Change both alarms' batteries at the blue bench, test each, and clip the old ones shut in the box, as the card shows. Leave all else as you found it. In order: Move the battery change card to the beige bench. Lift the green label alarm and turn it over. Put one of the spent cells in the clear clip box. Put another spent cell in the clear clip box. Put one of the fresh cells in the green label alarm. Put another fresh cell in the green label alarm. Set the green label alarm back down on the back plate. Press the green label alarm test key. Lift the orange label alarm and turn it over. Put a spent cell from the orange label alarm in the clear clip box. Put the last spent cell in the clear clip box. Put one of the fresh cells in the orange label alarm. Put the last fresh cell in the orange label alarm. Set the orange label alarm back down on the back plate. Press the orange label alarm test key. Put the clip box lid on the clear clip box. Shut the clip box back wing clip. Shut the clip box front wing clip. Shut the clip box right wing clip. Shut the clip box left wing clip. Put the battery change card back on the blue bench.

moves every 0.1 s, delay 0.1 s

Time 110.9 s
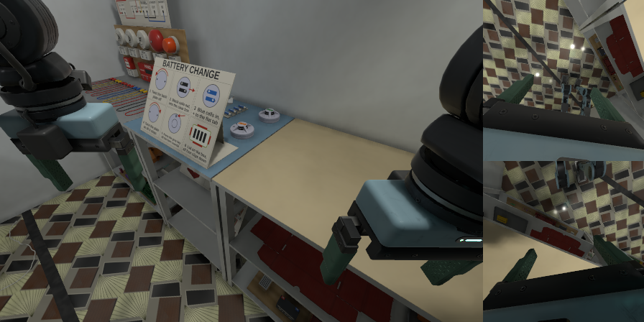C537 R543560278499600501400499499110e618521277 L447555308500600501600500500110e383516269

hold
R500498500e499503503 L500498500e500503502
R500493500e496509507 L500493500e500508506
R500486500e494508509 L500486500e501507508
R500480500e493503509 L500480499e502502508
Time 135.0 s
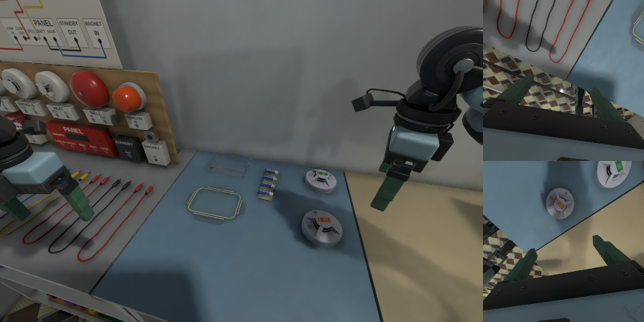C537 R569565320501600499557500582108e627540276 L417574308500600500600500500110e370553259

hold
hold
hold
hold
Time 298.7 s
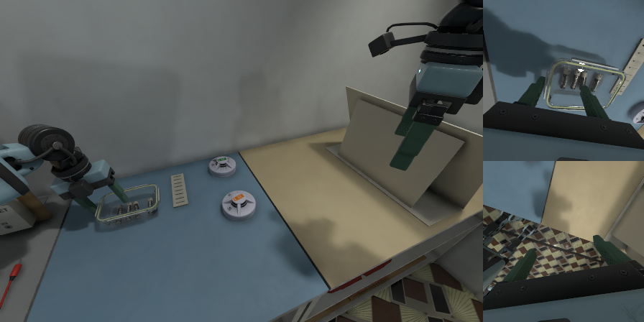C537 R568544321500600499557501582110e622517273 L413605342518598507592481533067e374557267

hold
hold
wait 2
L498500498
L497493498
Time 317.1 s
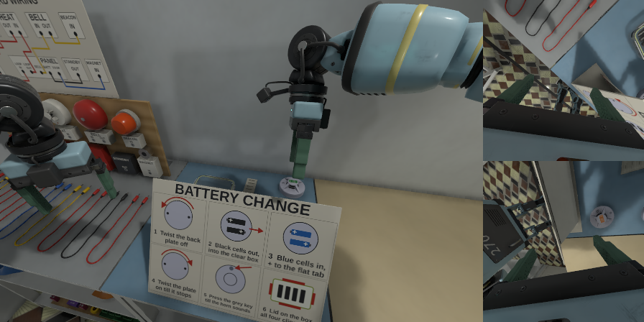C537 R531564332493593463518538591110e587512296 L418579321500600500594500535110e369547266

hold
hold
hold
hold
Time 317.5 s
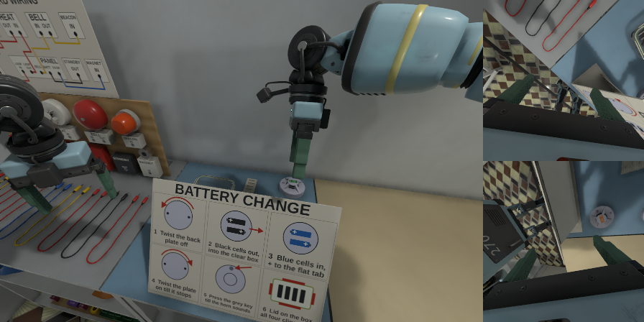C537 R531564332493593463518538591110e587512296 L418579321500600500594500535110e369547266

done
